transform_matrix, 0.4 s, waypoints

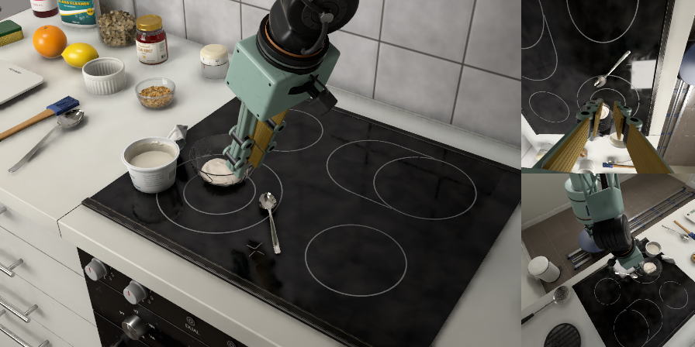R 853 -137 1016, 9 38 -92, -98 21 -1, 26. Camera 201 -635 1606, 65 47 -60, 58 -81 -1
matrix: -0.185 -0.978 0.093 0.853 -0.903 0.207 0.377 -0.137 -0.388 -0.014 -0.921 1.016; gripper: 0.026

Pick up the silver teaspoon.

matrix: -0.571 -0.756 0.319 0.831 -0.665 0.654 0.360 -0.194 -0.481 -0.006 -0.877 0.972
